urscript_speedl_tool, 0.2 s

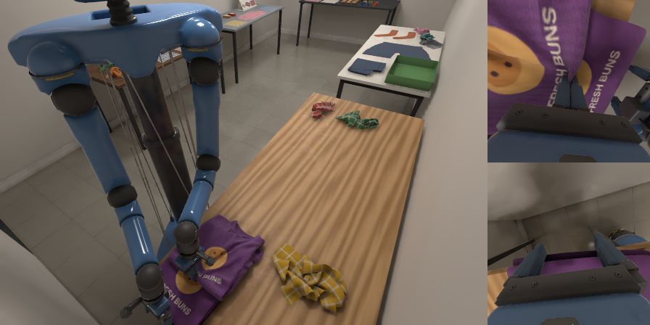R -333 975 261, -9 97 -23, -79 7 60, 93. L -223 929 389, -4 98 -18, -59 -17 -79, 6. Base. Camera 1798, -3 68 73, 100 4 0

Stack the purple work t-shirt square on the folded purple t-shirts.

speedl(in_tool([-0.003, 0.000, -0.001, 0.01, -0.15, -0.02]), a=5) # right
rq_move(2) # right
speedl(in_tool([0.000, -0.009, -0.003, -0.41, 0.04, -0.03]), a=5) # left
rq_move(255) # left
set_base([0.000, 0.000, 0.00])
